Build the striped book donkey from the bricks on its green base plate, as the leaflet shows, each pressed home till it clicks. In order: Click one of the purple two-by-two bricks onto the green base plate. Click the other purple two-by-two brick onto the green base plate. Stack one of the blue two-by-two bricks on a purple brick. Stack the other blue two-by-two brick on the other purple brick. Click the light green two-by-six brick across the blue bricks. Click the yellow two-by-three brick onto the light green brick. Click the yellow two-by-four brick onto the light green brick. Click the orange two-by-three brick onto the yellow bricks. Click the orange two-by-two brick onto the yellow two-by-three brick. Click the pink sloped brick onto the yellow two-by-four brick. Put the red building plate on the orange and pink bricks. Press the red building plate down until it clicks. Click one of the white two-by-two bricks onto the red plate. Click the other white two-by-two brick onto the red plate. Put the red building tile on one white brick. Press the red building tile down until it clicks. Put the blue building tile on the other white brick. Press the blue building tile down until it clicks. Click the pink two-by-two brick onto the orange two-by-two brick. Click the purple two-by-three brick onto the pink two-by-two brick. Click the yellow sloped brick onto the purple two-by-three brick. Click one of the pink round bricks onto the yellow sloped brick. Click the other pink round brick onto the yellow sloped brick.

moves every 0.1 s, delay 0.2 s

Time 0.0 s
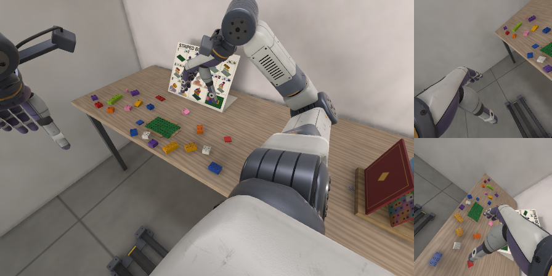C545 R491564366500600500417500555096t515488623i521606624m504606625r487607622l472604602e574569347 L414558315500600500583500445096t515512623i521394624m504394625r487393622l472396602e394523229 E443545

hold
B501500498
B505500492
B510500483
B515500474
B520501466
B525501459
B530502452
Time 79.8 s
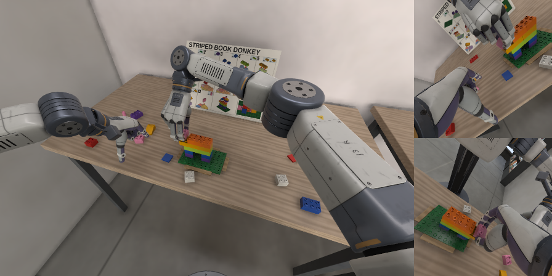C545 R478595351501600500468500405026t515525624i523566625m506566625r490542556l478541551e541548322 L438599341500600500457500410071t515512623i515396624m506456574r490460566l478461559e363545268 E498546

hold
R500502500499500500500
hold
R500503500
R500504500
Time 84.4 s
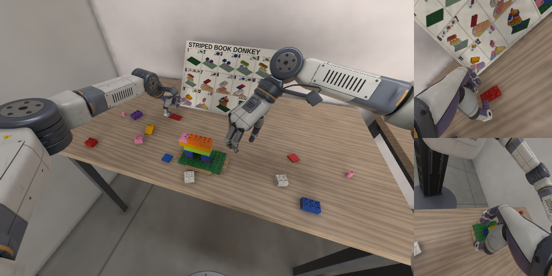C545 R530589331500600500410500456048t515515624i523578625m506579625r490541565l478540559e614546296 L459615407500600500457500410029t516484607i516422608m506456574r490460566l479461560e411555314 E498546

R553526481500524500500l501499501 L500501500
R545532483499522500500
R535536487500519500500
R523535492500513500500
R512530496500506500500
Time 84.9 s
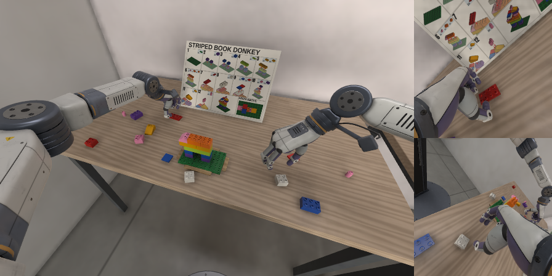C545 R556605321500600500400500499048t515515624i523578625m506579625r490540566l479539560e633552266 L459616407500600500457500410030t516484607i516422608m506456574r490460566l479461560e410556314 E498546

R504518499500502500500
R501507500
hold
hold
hold
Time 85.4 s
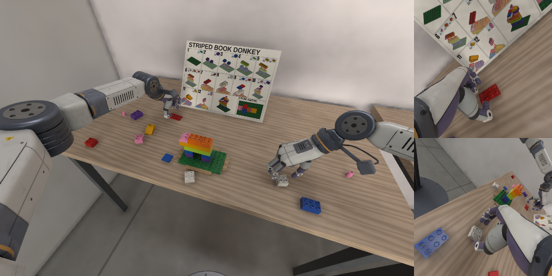C545 R558611321500600500400500502048t515515624i523578625m506579625r490540566l479539560e634554262 L459616407500600500457500410030t516484607i516422608m506456574r490460566l479461560e410556314 E498546

L502510500t500496499i500504500
L503518499
L503519499t501495499i501505500
L501513500t501496500i501505500
L500508500i501505500
L499505500t500498500i500505500
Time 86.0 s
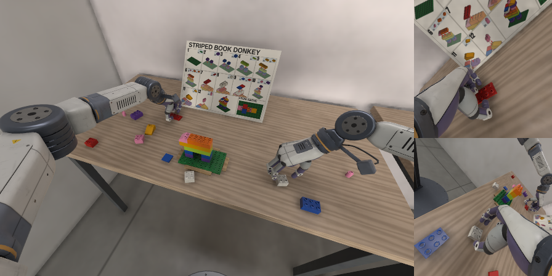C545 R558611321500600500400500502048t515515624i523578625m506579625r490540566l479539560e634554262 L460622407500600500457500410023t517480606i517427608m506456574r490460566l479461560e412559314 E498546

L500503500i500505500
Lt500497500i500505500
Lt500498500i500500501
L499503499t500498499i500501499r500500499
Lt501496498i501504498m500500497r500500497l500500498
